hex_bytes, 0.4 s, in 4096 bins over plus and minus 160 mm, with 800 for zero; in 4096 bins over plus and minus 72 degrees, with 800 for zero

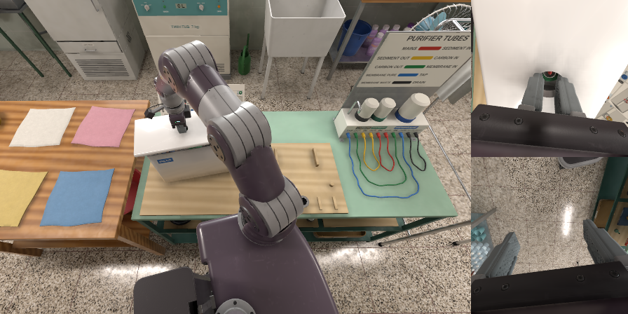R 419 546 -282, 0 100 0, -24 0 97, 94. L -205 696 526, 0 100 0, -21 0 98, 21. Base. Head 76 60. Camera 998, 0 87 50, 100 0 0

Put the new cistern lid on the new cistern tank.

80080080080080080000075D82E85F7CC7FF80D928800800800800800
